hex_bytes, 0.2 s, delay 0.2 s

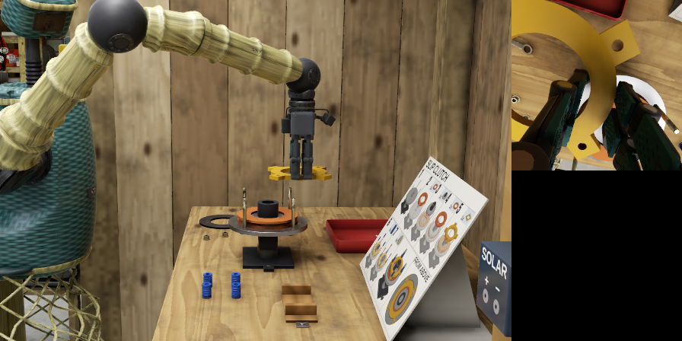R 114 306 1589, 1 100 -2, 2 -2 -100, 30. Base. Camera 512, 0 19 98, 100 -1 0

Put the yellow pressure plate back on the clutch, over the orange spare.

6B89E47CC800800800FFF800800800
